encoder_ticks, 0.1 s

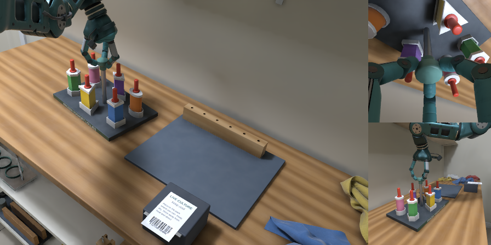R joints -32 57 40 -33 -108 -65, 593 257 183, 11 12 -99, -3 99 11, 32, tips 0 -26 152, 20 11 151, -20 12 151. Torso joints 790. Base. Camera -79 -485 711, 68 41 -61, 58 -81 10
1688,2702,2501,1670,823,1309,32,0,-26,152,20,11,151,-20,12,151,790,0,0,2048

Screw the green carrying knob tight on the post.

1691,2717,2472,1684,798,1367,17,0,-13,147,8,5,145,-7,3,145,790,0,0,2048
